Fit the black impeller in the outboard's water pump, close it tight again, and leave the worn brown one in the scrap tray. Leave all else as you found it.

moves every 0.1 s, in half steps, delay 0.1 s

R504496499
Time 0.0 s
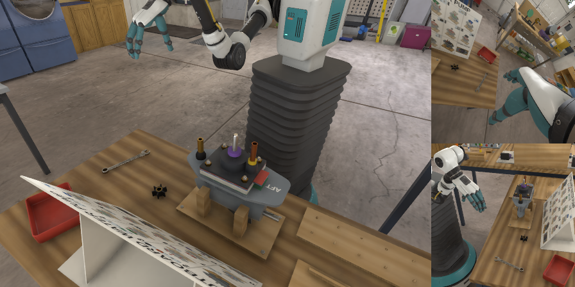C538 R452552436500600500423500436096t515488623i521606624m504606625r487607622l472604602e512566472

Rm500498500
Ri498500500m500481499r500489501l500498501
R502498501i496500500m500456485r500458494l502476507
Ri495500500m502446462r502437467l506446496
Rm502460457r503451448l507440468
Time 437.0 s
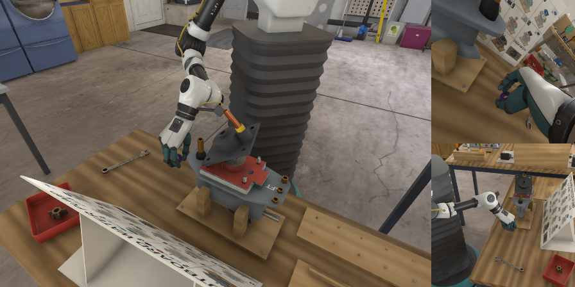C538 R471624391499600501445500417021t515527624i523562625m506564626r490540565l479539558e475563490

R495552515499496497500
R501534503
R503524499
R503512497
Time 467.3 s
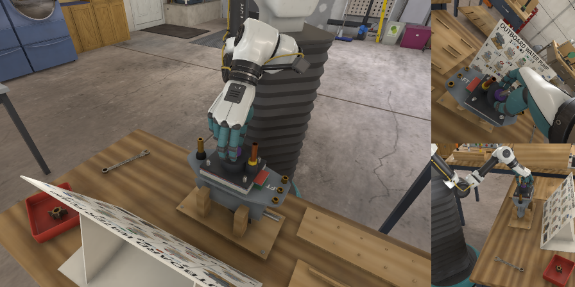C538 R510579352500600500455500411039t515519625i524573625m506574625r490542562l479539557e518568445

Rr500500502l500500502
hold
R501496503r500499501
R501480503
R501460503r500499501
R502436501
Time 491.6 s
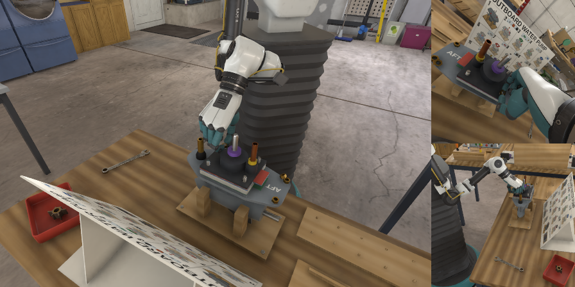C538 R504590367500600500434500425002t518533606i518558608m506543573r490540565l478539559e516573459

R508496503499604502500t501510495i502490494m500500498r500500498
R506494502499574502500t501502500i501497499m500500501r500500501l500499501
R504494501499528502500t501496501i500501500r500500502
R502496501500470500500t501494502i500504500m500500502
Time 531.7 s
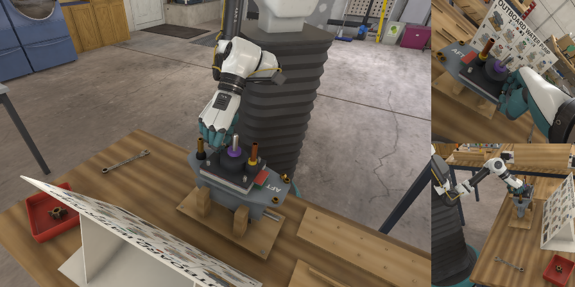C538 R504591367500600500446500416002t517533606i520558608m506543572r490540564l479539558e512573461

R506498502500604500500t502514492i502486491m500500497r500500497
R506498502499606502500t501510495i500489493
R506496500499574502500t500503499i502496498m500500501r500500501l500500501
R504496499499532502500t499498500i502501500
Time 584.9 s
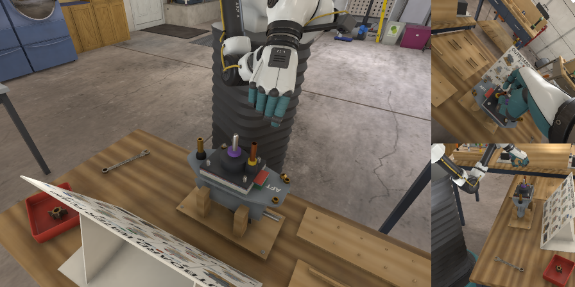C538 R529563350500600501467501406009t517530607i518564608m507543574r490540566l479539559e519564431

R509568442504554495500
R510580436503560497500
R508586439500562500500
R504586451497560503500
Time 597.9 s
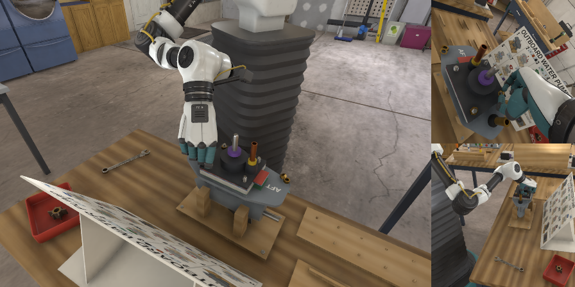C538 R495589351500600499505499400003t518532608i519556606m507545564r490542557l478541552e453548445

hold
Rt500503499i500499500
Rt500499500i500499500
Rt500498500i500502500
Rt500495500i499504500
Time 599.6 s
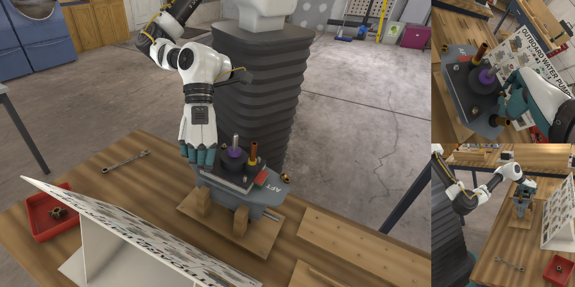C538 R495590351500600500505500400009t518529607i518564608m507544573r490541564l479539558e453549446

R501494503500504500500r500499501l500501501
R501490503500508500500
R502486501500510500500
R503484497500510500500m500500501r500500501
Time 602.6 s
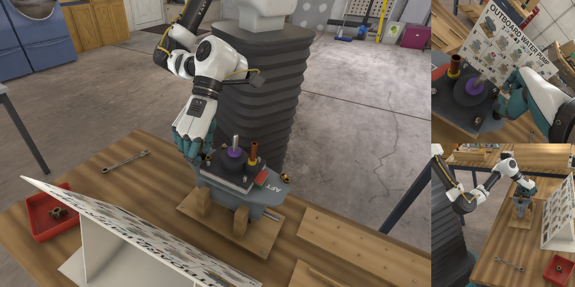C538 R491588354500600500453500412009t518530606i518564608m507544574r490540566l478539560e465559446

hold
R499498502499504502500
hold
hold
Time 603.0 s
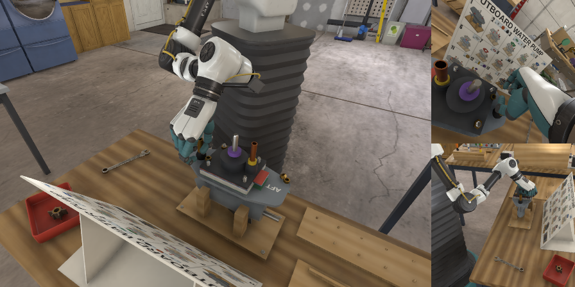C538 R489588354500600500444500417009t518530606i518564608m507544574r490540566l478539560e469561446

hold
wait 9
R499504497
R497510497
R499514497
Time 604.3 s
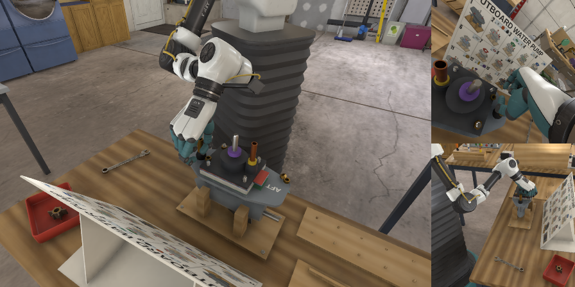C538 R489589354500600500444500417009t518530606i518564608m507544574r490540566l478539560e469561446

R502512501
R504508499500498500500
R507502498500496500500
R511498498500492500500
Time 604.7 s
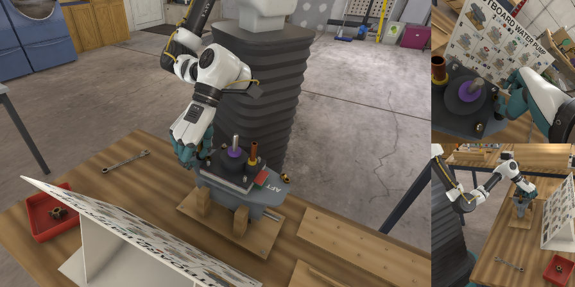C538 R489591354500600500444500417009t518530606i518564608m507544574r490540566l478539560e470562446

R514496496500490500500
R516496495500490500500
R515496494500490500500
R515498494500490500500
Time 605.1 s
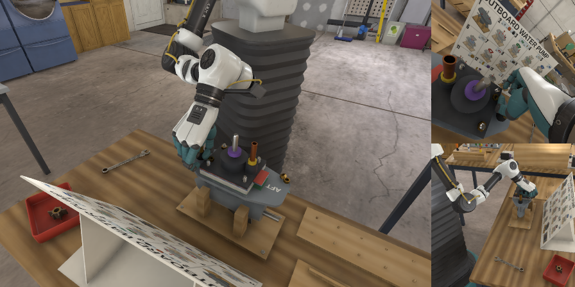C538 R491591353500600500449500414009t518530606i518564608m507544574r490540566l478539560e471562446

R512498496500488500500
R509496499
R504490501500492500500t500499500i500501500
R502482501500488500500
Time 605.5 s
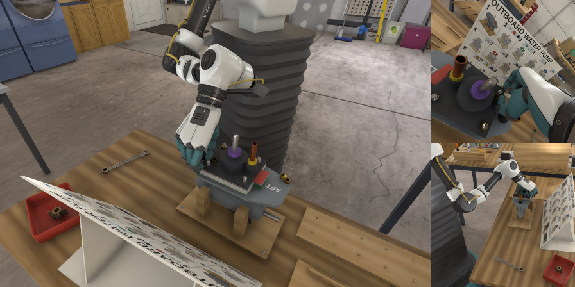C538 R493591352500600500455500410009t518530606i518564608m507544574r490540566l478539560e471562446

R504474501500480500500i500501500
R511478504500458500500
R523484508500438500500
R528492512500426500500
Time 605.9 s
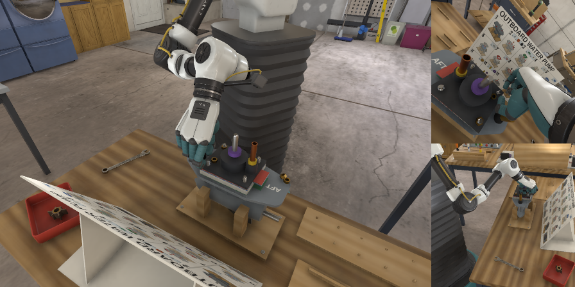C538 R495588352500600500478500402010t518529606i518565608m507544574r490540566l478539560e462556446

R528494512499428497500
R518498508499452497500
R511502504501478498500
hold
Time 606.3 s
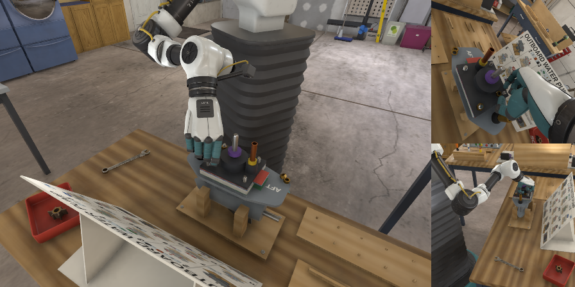C538 R498587354500600500512500401010t518529606i518565608m507544574r490540566l478539560e451547446

hold
hold
hold
hold
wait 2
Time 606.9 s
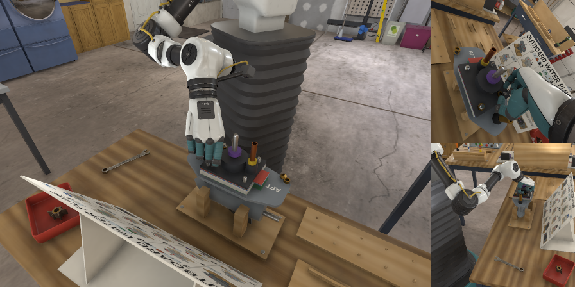C538 R498588354500600500512500401010t518529606i518565608m507544574r490540566l478539560e452547446

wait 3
R502506501499498502500
R504514501499496502500
R503518503
R504516501
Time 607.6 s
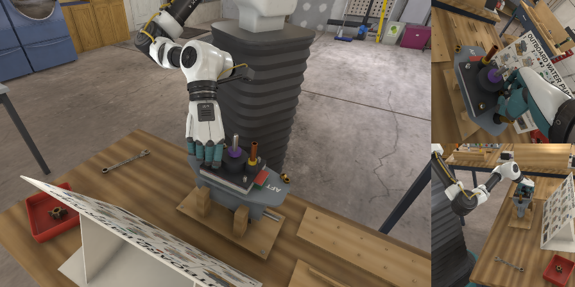C538 R498590354500600500514500401010t518529606i518565608m507544574r490540566l478539560e453549447

hold
Rt499505500i500495500
hold
R503500503500500500500t500504500
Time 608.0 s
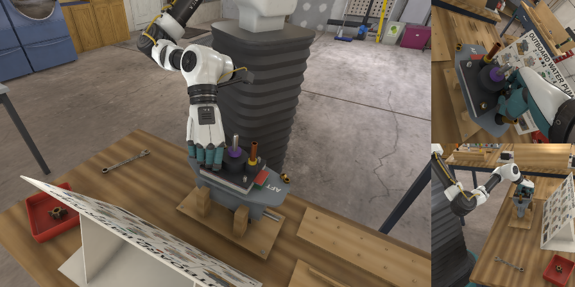C538 R498591354500600500514500401005t517533606i518561607m507544574r490540566l478539560e454550447

Ri500496500
R501502503t500501500i500496500
Rt500498500i500499500
Rt500501499i500499499m500500499r500500499l501500498
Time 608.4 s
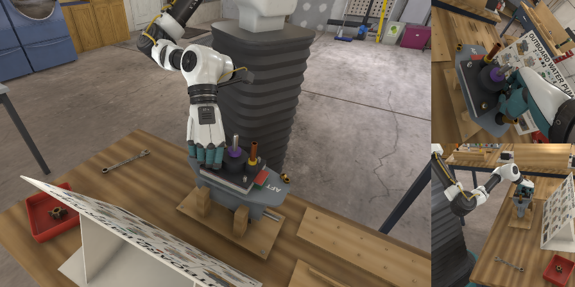C538 R498591354500600499514499401003t517533606i518559607m507544574r490540566l478539560e454550447

Ri500498499m500500497r500500497
Rt501504498i501497499l501500497
Rm500500497r500500497
Rt500503499m500500497r500500497l500500498
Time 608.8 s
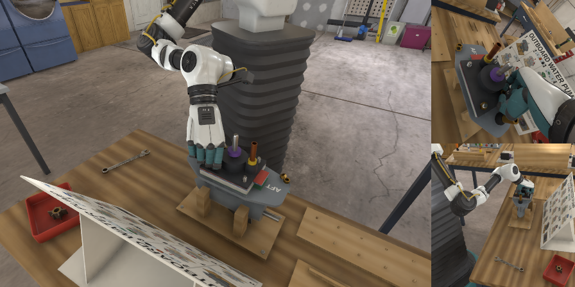C538 R498591354500600500514500401002t518534605i519558607m507544571r490540563l479539557e454550447

Rm500500497r500500497l500500498
Rm500500497r500500497l500500498
Rm500500497l500501498
hold
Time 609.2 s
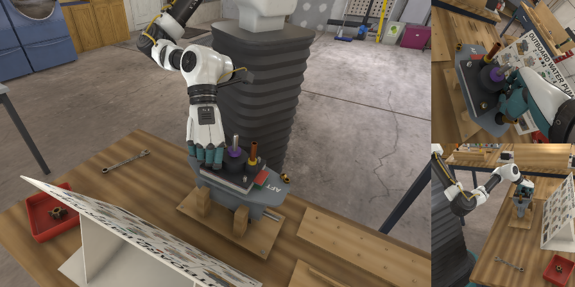C538 R498591354500600500514500401002t518534606i519559607m507544567r491540559l479540554e454550447

Ri500497499m500500498r499501499l500501498
hold
hold
Rr500501499
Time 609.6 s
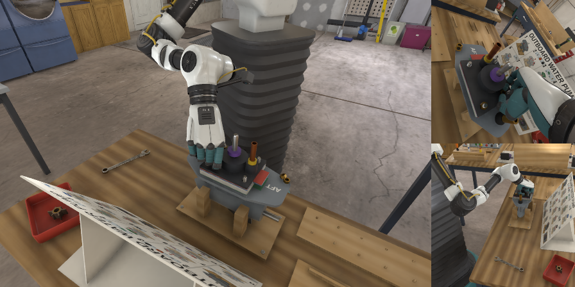C538 R498591354500600500514500401002t518534606i519558607m507544565r490541558l478541552e454550447

R502496501
R502486501
R502478501
R502474501
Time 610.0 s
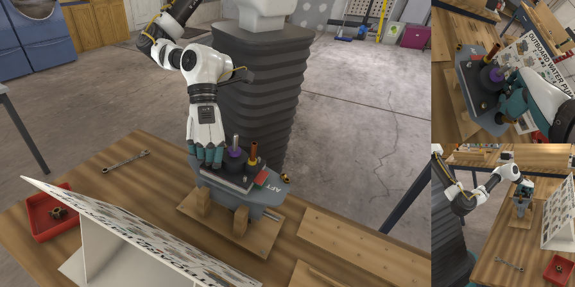C538 R498590354500600500514500401002t518534606i518558607m507544565r490542558l478541552e453549447

R503478503
R504486501
hold
hold
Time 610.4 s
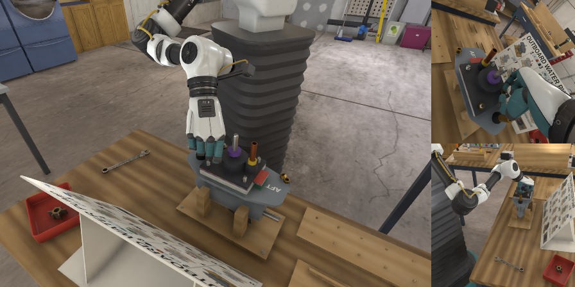C538 R498587354500600500514500401002t518534606i518558607m507544565r490542558l478541552e451547446

R502498501
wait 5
R499496497500502500500
R494496494500506500500
R487496487500508500500
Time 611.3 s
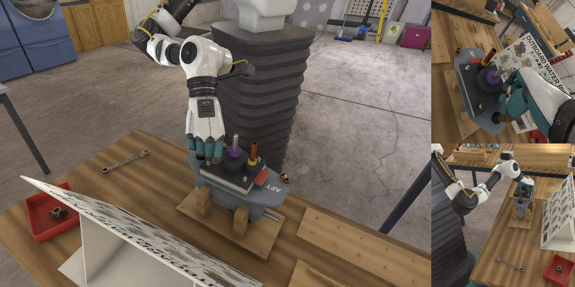C538 R498587353500600500512500401002t518534606i518558607m507544565r490542558l478541552e451546446

R486498487500508500500
R489498488500506500500
R493498491500506500500
R498500495
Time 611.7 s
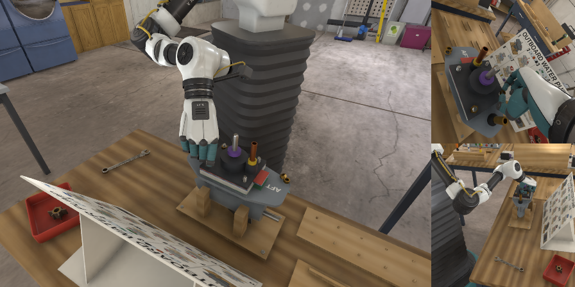C538 R495587351500600500508500400002t518534606i518558607m507544565r490542558l478541552e451546444

hold
hold
hold
R502500501
hold
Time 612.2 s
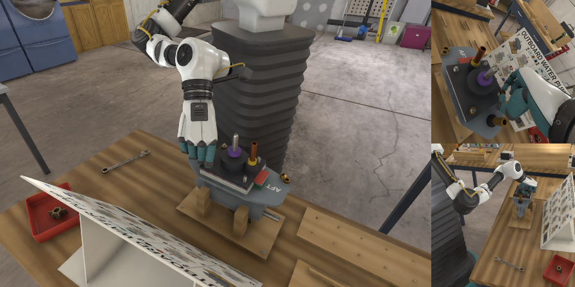C538 R495588351500600500507500400002t518534606i518558607m507544565r490542558l478541552e451546444

hold
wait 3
R503500503
hold
R504502501
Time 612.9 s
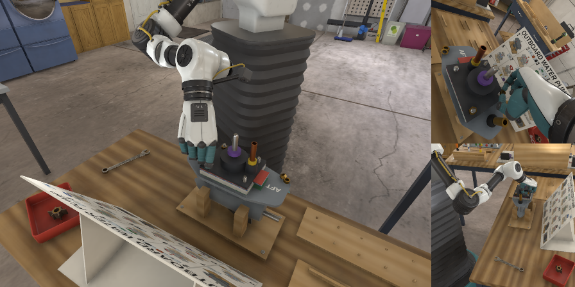C538 R495588351500600500507500400002t518534606i518559607m507544565r490542558l478541552e452547445

hold
R502502501
R502502501
hold
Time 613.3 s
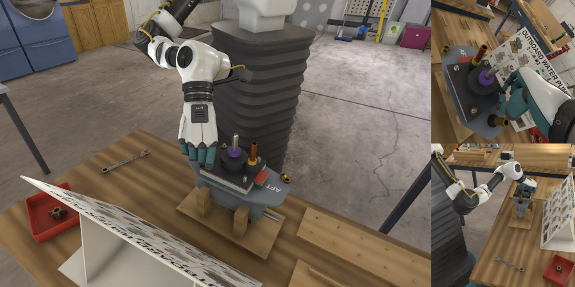C538 R495589351500600500507500400002t518534606i518558607m507544565r490542558l478541552e452548445

R502502501
hold
hold
hold
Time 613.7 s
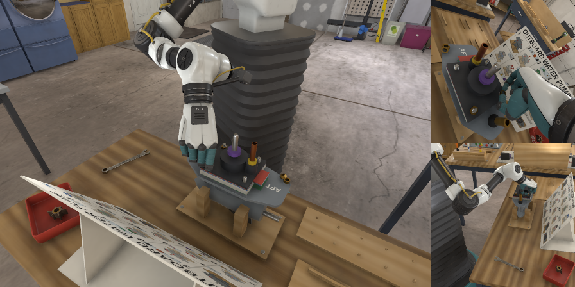C538 R495589351500600500507500400002t518534606i518558607m507544565r490542558l478541552e453548445

Rt501502499
Rt500501500i500499500
R502498501t500499500i500501500
Rt500497500i500503500
Rt500496500i500503499
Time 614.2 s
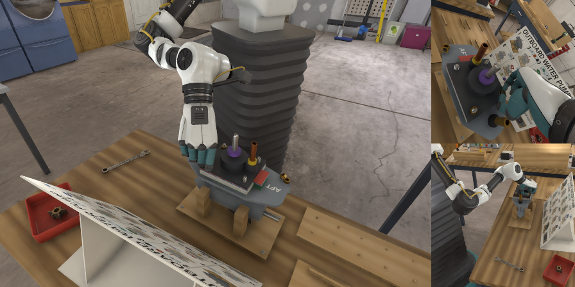C538 R495590351500600500507500400003t518533606i518559607m507544565r490542558l478541552e453548445

Rt500498500i500503500m500500501
Rm500499505r500499504l500499502
Rm500500506l501497503
Ri499501500m499500506l500499505
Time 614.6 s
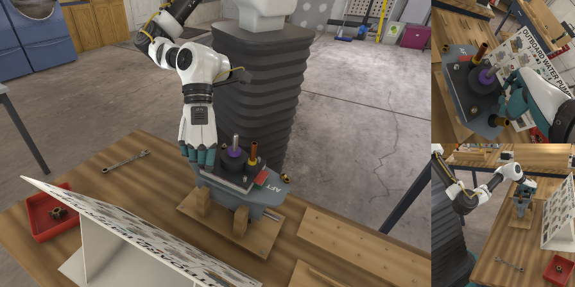C538 R495590351500600500507500400007t518531606i518563607m507543568r490541560l478540553e453548445

Rt500500501m499500504r500500502l500500504
Rm500500503r500500502
Rm500500502r500500502l501500502
R504498501500498500500t500505500i501496501r500500503l501500502
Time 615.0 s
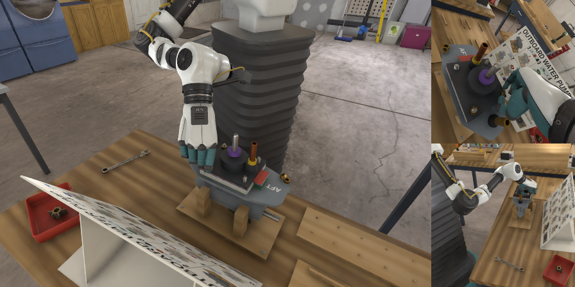C538 R495590351500600500507500400008t518531607i518564607m506543573r490541563l478539558e453548445

R504500501500494500500
R503502503i501495500
Rt500497500i500494500
R502500501499524502500t500499499i500497499
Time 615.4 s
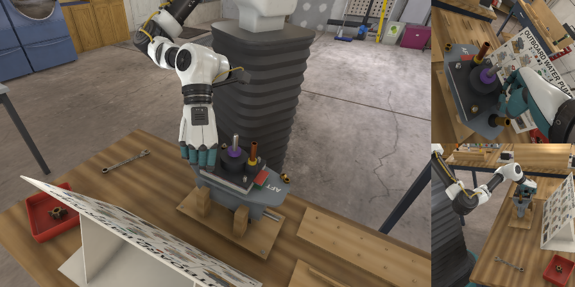C538 R495590351500600500510500400003t518534607i518560609m506543574r490541566l479539560e452548445

R502498501499562502500t500506496i501492495m500500498r500500498l500500498
R502500505500598500500t501513493i502488491m500500497r500500497
R502496505500612500500t502513493i503487492m500500497r500500497l501500497
R504496506499596502500t501506498i501493497m500500499r500500499l501500500
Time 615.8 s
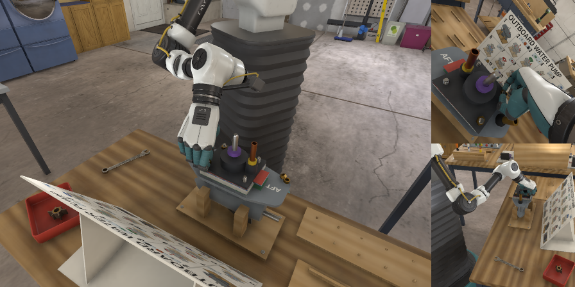C538 R495590351500600500469500405001t517535605i518558607m506543571r490541563l479539558e464558446

R505496504499558502500t500499501i500500501m500500502r500500502l500500502
R501496503499500502500t500496502i500502500l500500502
R499496502500442500500t500495501i500503500
R497496501500402500500i500502499
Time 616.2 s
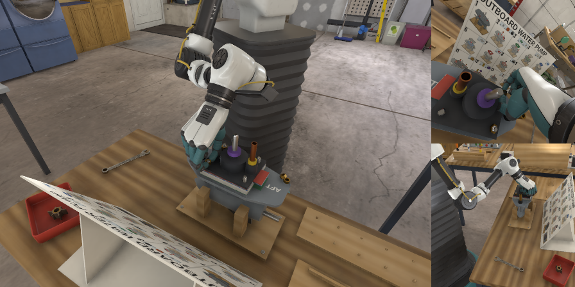C538 R495590351500600500451500413005t517532607i518560608m506543573r490541565l479539559e476564445

R500496500500388500500t500500499
R502496501500406500500t500505500i500495500m500500501r500500501
R506496500499444497500i500496501
R508494501499478497500i500501500
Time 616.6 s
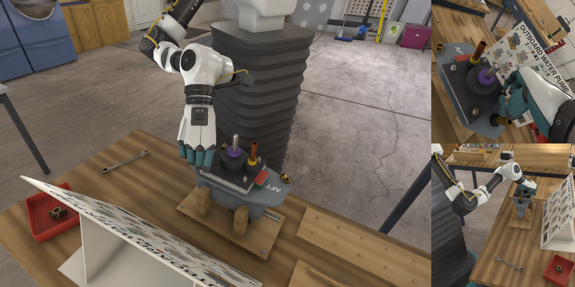C538 R494590351499600500507500400003t517534607i518560609m506543574r490540565l479539559e453549446

Rt500499500i500498499
R506496502500524500500t501504497i501492496m500500499r500500499l500500499
R502498501500562500500t502510494i502487493m500500497r500500497l500500497
R501498503500598500500m500500497
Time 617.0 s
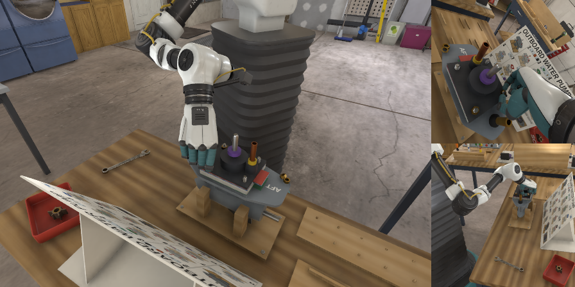C538 R495590351500600500494500400001t517534606i518559608m506543572r490540564l479539558e458553446

R501498504499614502500t502511494i503488493m500500497r500500497l501501497
R502496505499596502500t500506497i501494497m500500499r500500499l501500500
R503496503499556502500t499500500i499500500m500500502r500500502l500500502
R500496500501498503500t500497501i497502500r500500502
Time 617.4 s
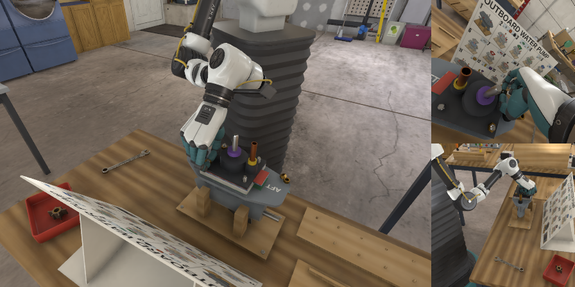C538 R495590351500600499439500420001t517535605i519559608m506543571r490540563l479539557e481566443

R497498501501442503500t500495501i499503500
R497496501500404500500
R499496502500388500500t500498500
R502494501499404497500t500505500i500495500m500500502r500500502l500500502
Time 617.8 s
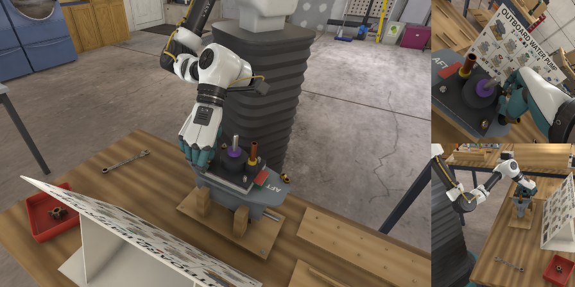C538 R495590351499600500484500401007t517530606i518562608m506543572r490540564l479539558e462557446

R504496501499442497500
R506496500i500497500
R508496501500496500500t501498500
R506496502500522500500t501504497i501493496m500500499r500500499l501500499
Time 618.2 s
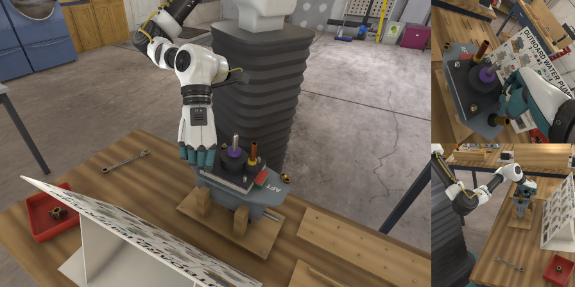C538 R495590351500600500509500400003t517533607i518560609m506543574r490540566l478539560e452548446

R504496501500562500500t502510494i503487492m500500497r500500497l501500497
R503498503500598500500t502514492i504484490
R505498504500614500500t502513493i503486491m500500497r500500497l500500497
R505496504499596502500t501506497i501493496m500500499r500500499l501500500
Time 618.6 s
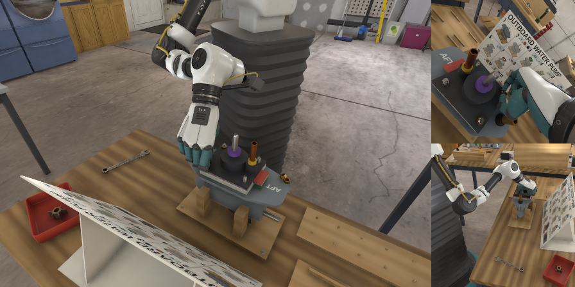C538 R495590351501600500460500409000t517535605i518557608m506543571r490540563l479539557e472562445

R505496504499558502500t501500500i501500500m500500502r500500502l500500502
R501496503499500502500t501497501i500502500m500500502r500500502l500500502
R499496502499442502500t501495502i500504500
R498496499499402502500
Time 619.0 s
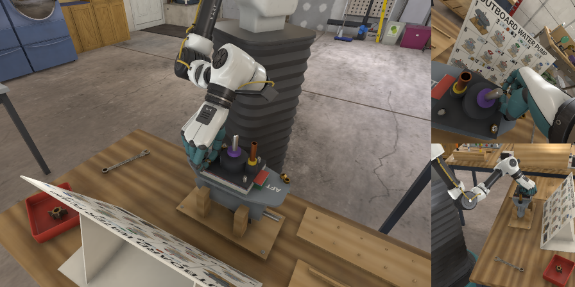C538 R495590351500600500451500413004t517532606i518560608m507543572r490540564l479539558e476564445

R500496500500388500500t500499500
R502496501501406498500t500505500i500495500m500500502r500500502l500500501
R504496501501442498500i500495500
Ri499500500
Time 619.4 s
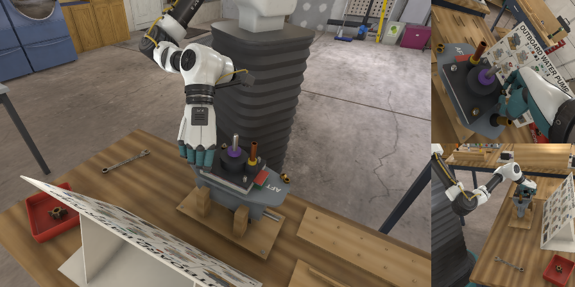C538 R494590351500600500508500400003t517534607i518560609m507543574r490540566l479539559e453549446

Rt500498499i500498498
R504496501500524500500t501504497i501492496m500500499r500500499l500500499
R502496501500564500500t502510494i503487493m500500497r500500497l500500497
R501498503500598500500t502513493i503486492
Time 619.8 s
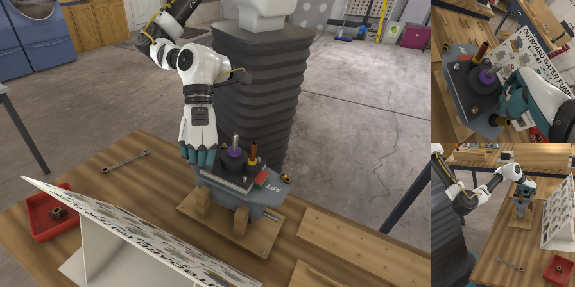C538 R495590351500600500494500400001t517535606i519559608m507543573r490540565l479539558e458553446

R503498503499614502500t502513493i503486491m500500497r500500497l501501497
R505496504499596502500t501507497i500493496m500500499r500500499l501500500
R503496503499558502500t500499500i499500500m500500502r500500502l500500502
R501496503499498502500t499496501i500502500m500500502r500500502
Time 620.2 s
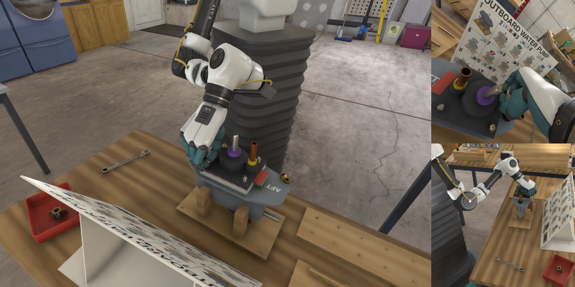C538 R495590351500600500439500421001t518535605i519559608m507543571r491540563l479540557e481566443

R497496501499440502500t500496501i500503500
R498498499500402500500
R500496500500386500500t500500499i500503500
R504496501501408498500t500499500i499502500m500500501r500500501l500499501
